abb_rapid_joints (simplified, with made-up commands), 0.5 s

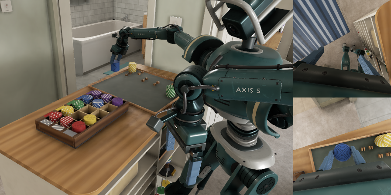R joints 51 96 -63 56 -87 60 15, 312 -809 132, 23 -31 -92, -80 -60 0, 54. L joints -28 128 38 120 121 -78 48, 370 259 252, 0 0 -100, 0 -100 0, 110. Torso joints 429. Base. Camera 609 661 659, -30 -84 -46, -95 31 6
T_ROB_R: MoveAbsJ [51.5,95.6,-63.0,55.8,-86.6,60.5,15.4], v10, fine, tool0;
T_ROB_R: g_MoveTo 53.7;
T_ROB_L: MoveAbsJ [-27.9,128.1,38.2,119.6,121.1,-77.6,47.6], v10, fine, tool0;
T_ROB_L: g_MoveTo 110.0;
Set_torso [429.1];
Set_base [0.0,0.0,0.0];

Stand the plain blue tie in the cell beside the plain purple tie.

T_ROB_R: MoveAbsJ [54.6,104.8,-64.0,85.4,-90.1,61.4,24.9], v300, fine, tool0;
T_ROB_R: g_MoveTo 47.8;
